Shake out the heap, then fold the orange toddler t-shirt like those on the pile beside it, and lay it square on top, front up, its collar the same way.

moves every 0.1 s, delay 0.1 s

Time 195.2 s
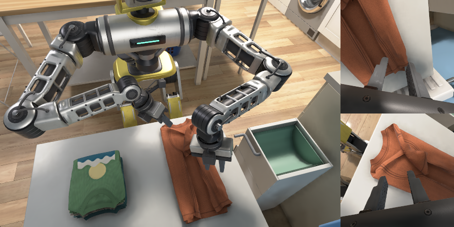C551 R499658366549587506570466437036e404617337 L538656322522596485592474470034e580607377

R495500503506511505503 L500501523504513506500
R494500503506511505500 L500501525503514506500
R494500503506511505504 L499502527503515506500
R495500504505511504500 L499502528503515505500
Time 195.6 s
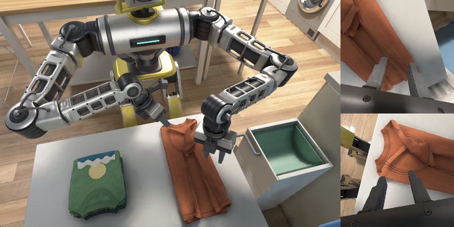C551 R496658367543590506561476424039e406617336 L538656331511599487586484452037e588609384

R495500504505511504500 L499501529503515505503
R495500504505511505500 L499501530502516505500
R495500503505510505500 L499501531501516506500
R495500503505510504500 L498502531501515506500
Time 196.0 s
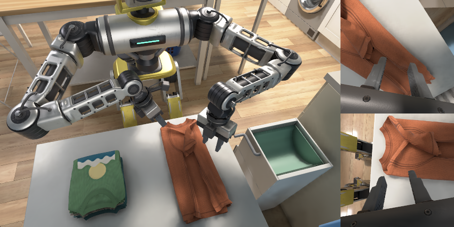C551 R494658368538592507549486414040e407617336 L537657343500599489573492433040e594610393

R495501503504510504503 L498502531501515505500e513498523
R496501503503509504500 L498502530501515504500e513497523
R496500503503508503500 L499501530500515504503
R497500503503507502500 L498501529500514505500
